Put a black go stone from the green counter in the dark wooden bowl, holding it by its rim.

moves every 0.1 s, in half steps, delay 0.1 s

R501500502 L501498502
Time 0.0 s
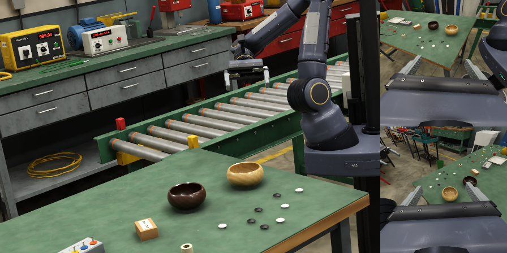C516 R529615728494532405400494505110e598555771 L613635632415540535544516588110e690566670

R499504494502500499500
R499514480504500500500
R496524463506500499500
R495532448509502500487
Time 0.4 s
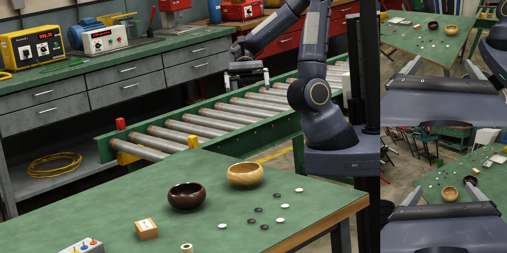C516 R529618724494535406400494504110e597554770 L614635632415540535544516588110e690566670

R495538435512502498500
R494544421514502497477
R493548411516502496500
R493548406515504499467 L498500501
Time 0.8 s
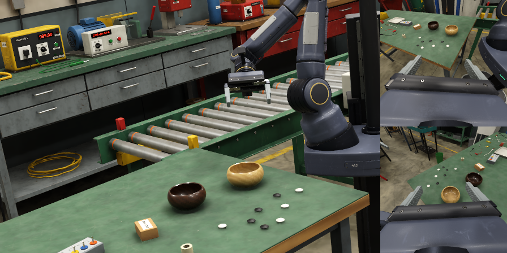C516 R527627708494544410400496505099e591552768 L614635632415540535544516589110e690566670

R493546406515504499500
R494544408517504498483
R493546406517502498500
R494546408514502497490
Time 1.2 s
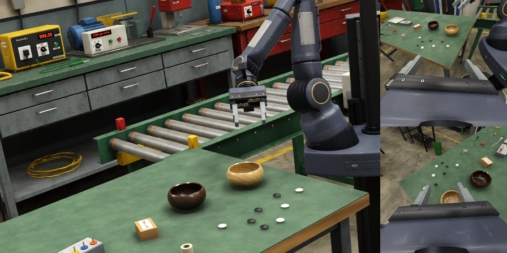C516 R525637687493554416400497506067e577551766 L613635632415540535544516589110e690566670

R493546411514504497500
R493546411515504499491
R493552411517502498500
R493556411517502498492
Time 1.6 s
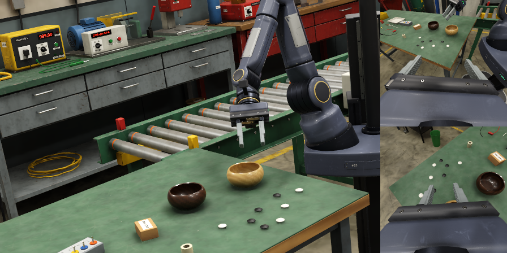C516 R523647669494564423400499507048e557551755 L613635632415540535544516589110e690566670

R493560418515502499500
R495560430512502498500 L502498504
R497556443511502499500
R496548454
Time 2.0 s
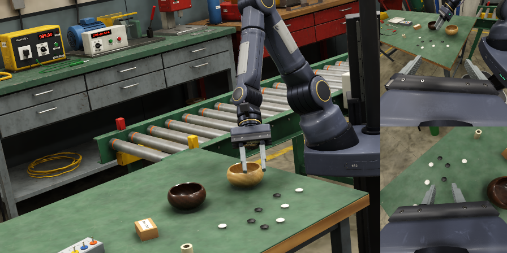C516 R522660653494572430400500509040e541555738 L613635632415540535544516589110e690566670

R497538468
R496528480500502500500
R501516488
hold
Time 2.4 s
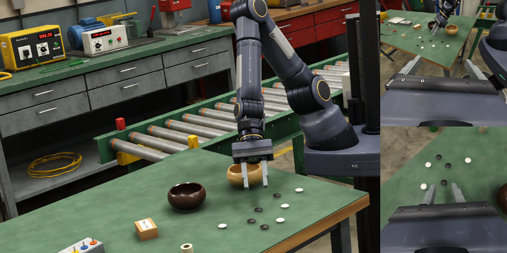C516 R521667648494572431400500509040e537559729 L613635632415540535544516588110e690566670

hold
R499498503
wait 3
R502498504
hold
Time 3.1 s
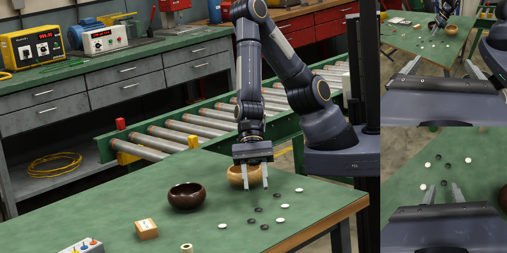C516 R521667648493572431400500509040e537559729 L613635632415540535544516588110e690566670

hold
R500500500
R499510489
R499520476
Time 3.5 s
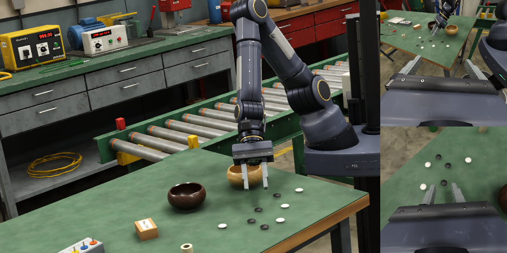C516 R521668647493572431400500510040e536559728 L613635632415540535544516588110e690566670

R499528469
R498530471
R499528478
R500524484
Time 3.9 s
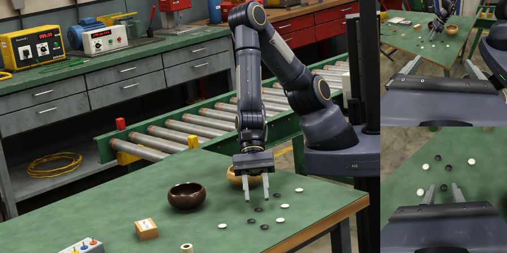C516 R521674641494572431400500509040e534563718 L613635632415540535544516588110e690566670

R501518488
R500514496
R500506500
R500500500
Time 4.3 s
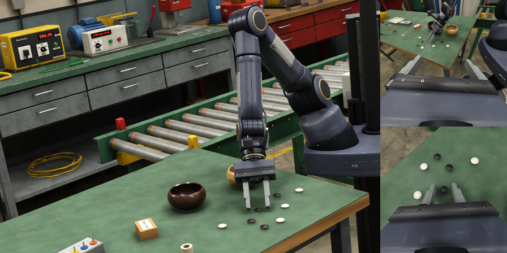C516 R521678639493572431400500509040e533565714 L613635632415540535544516588110e690566670

hold
R501498502500498500476
hold
hold
hold
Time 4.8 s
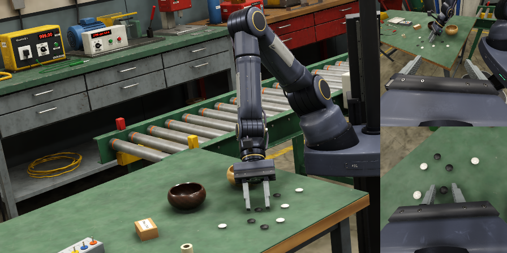C516 R520678639494572431400500509040e533565714 L613635632415540535544516588110e690566670

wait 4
R501498502500500500494
hold
hold
hold
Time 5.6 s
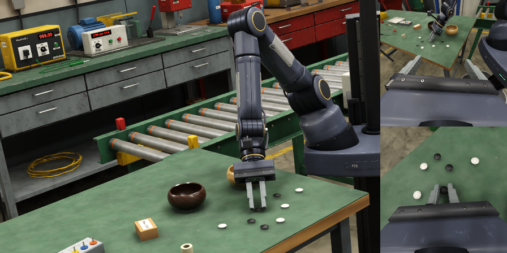C516 R520678639494572431400500509021e533565714 L613635632415540535544516588110e690566670

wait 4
R503498501
hold
R503498501
hold
hold
R499484503
R497466504500502500500
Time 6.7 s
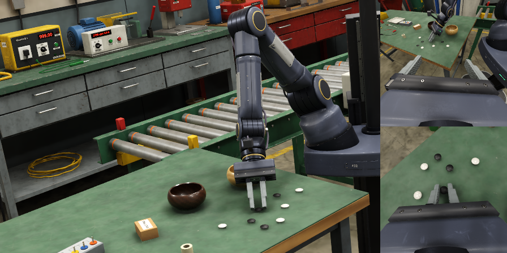C516 R521677639494572431400500509021e533565715 L613635632415540535544516588110e690566670

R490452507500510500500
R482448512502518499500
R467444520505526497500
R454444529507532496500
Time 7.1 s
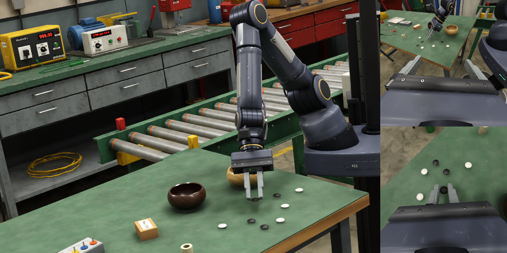C516 R518668641489573433402501517021e537560724 L613635632415540535544516588110e690566670

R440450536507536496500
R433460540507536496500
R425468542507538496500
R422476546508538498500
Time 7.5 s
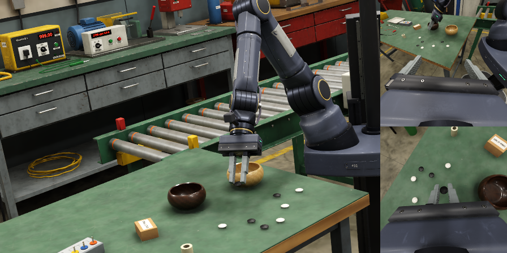C516 R505658648475577441409502542021e540556734 L613635632415540535544516588110e690566670

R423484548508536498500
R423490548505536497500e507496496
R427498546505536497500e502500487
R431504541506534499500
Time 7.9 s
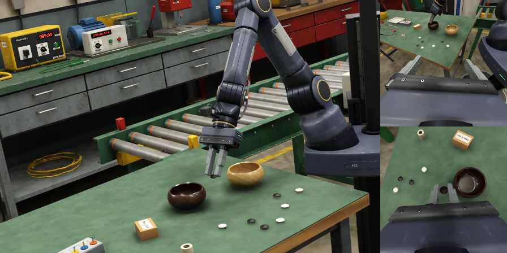C516 R489656658463580453423502564021e541556734 L613635632415540535544516588110e690566670

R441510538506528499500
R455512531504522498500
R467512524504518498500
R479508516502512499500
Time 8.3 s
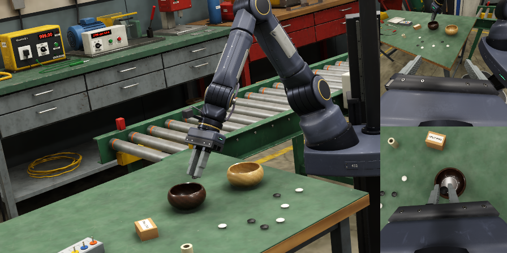C516 R478658665456582464437500578021e539557731 L613635632415540535544516588110e690566670

R490504507
R497500504500502500500
hold
hold
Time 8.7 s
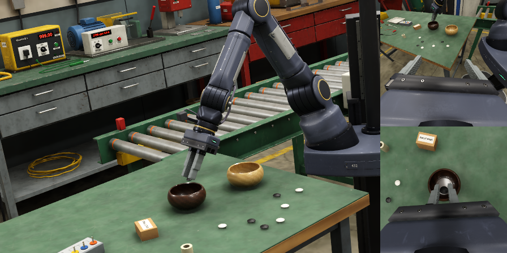C516 R476659666455583467440500580021e539557730 L613635632415540535544516588110e690566670

R496512497
R490528494
R486540491
R485542490
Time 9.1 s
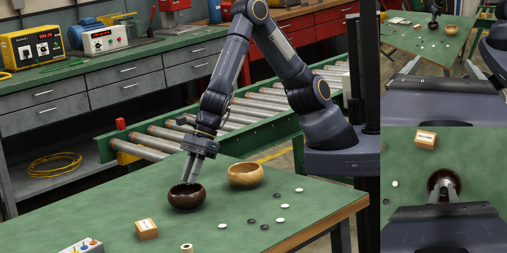C516 R474665665455583467440500580021e536560726 L613635632415540535544516588110e690566670

R487540489
R488534490
R490528494
R493524495
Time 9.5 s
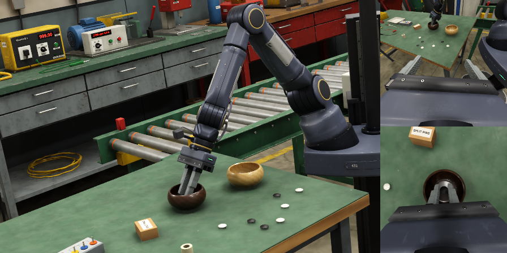C516 R471673662455583467440500580021e533564718 L613635632415540535544516588110e690566670

R494516497
R496510497
hold
R501500502
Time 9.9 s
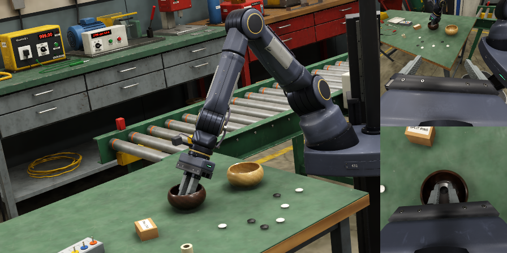C516 R470675662455583467440500580021e532565716 L613635632415540535544516588110e690566670

hold
R501498502
R501498502500500500510
R501498502500500500507
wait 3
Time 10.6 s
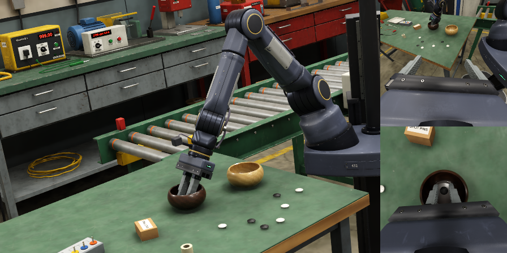C516 R470675662455583467440500580028e532566716 L613635632415540535544516588110e690566670

hold
R503494501
R507482505
R515466510
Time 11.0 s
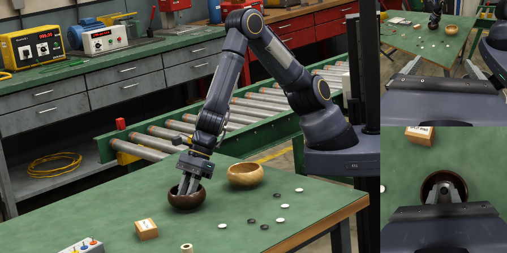C516 R471674662455583467440500580028e532565717 L613635632415540535544516588110e690566670

R521446518
R527432522499500503532
R534420525495500507500
R537416528489500513500
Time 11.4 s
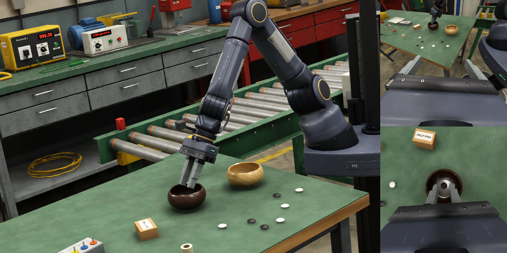C516 R476661666453581465440500580028e539557728 L613635632415540535544516588110e690566670

R536424529488500516500
R534436525490500515500
R526454518492500511500
R516468514495500507500
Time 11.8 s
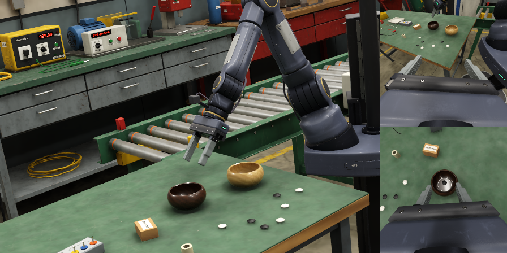C516 R482648671445573459440500580060e548552742 L613635632415540535544516588110e690566670

R509484509497500504500
hold
hold
hold
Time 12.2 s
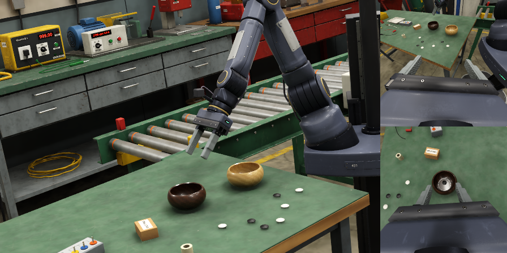C516 R483646671444572459440500580060e549552745 L613635632415540535544516588110e690566670

hold
hold
hold
hold
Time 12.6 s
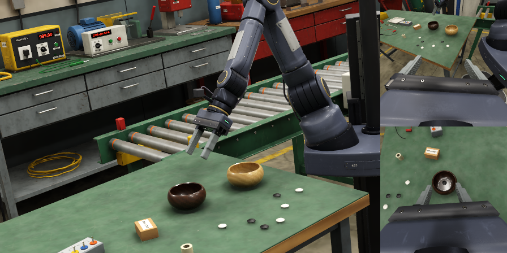C516 R483646671444572459440500580060e549552745 L613635632415540535544516588110e690566670

hold
hold
hold
hold
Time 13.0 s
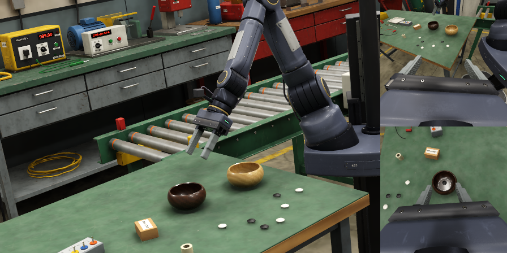C516 R483646671444572459440500580060e549552745 L613635632415540535544516588110e690566670

done
